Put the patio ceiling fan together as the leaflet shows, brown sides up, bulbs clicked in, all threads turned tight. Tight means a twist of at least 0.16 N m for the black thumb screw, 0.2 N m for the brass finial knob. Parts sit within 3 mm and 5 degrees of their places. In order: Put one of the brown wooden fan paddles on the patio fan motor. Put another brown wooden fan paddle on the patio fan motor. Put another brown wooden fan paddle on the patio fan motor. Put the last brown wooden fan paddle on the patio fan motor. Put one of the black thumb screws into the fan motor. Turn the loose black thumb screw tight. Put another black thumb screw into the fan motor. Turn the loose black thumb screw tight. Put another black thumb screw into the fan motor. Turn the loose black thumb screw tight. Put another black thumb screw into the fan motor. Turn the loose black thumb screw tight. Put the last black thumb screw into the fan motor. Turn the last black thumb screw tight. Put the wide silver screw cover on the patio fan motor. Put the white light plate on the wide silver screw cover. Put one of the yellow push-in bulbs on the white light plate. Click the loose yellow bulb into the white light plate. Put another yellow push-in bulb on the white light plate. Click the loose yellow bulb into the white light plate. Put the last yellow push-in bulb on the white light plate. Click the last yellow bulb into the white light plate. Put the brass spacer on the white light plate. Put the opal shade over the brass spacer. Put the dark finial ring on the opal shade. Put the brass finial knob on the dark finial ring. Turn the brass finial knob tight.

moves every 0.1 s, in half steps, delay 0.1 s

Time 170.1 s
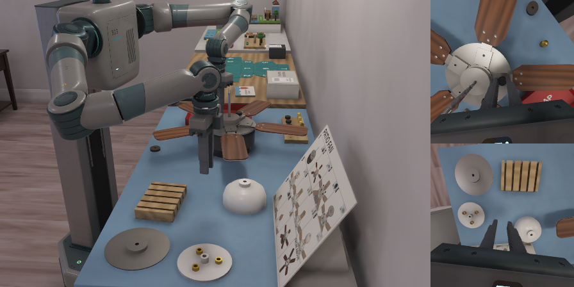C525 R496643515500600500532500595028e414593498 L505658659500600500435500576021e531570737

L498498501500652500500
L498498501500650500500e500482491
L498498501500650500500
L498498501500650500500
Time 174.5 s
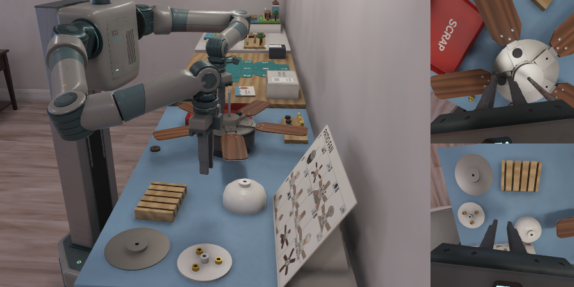C525 R496643515500600500532500595028e414593498 L506657658500600500568500427033e530581739

L499498503500570500500e502484495
L499498503499618498500
L499498503499640498500
L498498501499648498500e502482495
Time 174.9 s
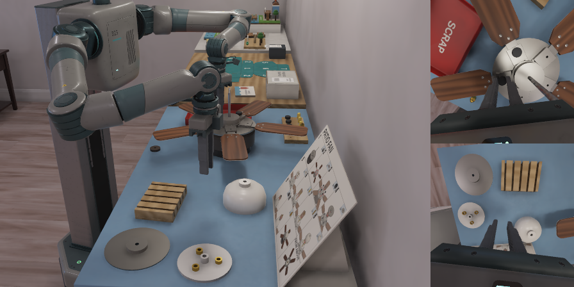C525 R495643515500600500532500595028e414593498 L505658659500600500551500414023e530580739

L498498501500650500500
L500498500500650500500
L500498500500650500500e503480496
L498498501498650501500
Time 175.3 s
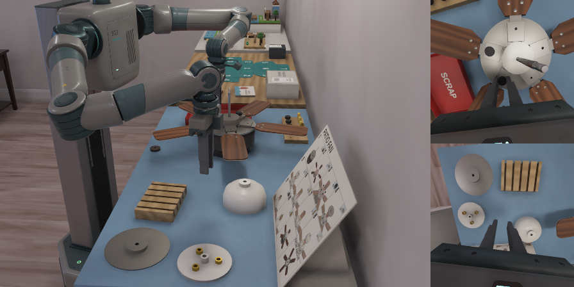C525 R496643515500600500532500595028e414593498 L505658659500600500470500405023e531577738

L498498501498650501500
L498498501498650501500e501482502
L498498501498652501500
L498498501498652501500
